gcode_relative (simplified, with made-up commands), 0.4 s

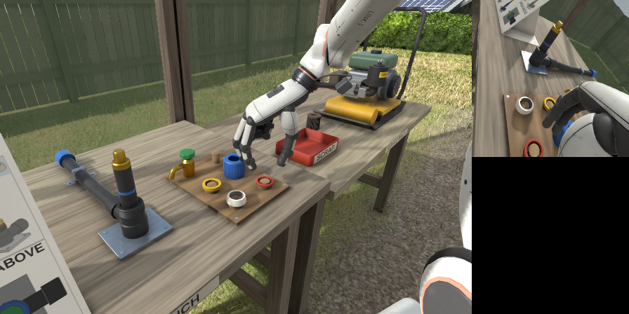R 554 -68 89, 0 0 -100, 37 93 0, 51, tips 21 30 176, 34 102 178, 9 103 178, -14 57 94, -31 55 85. Base. Camera 41 266 427, 79 -39 -48, -44 -90 0

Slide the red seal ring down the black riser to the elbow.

G91 G1 X0.3 Y-0.5 Z-46.1 A-0.5 B0.2 C0.0 S51.4
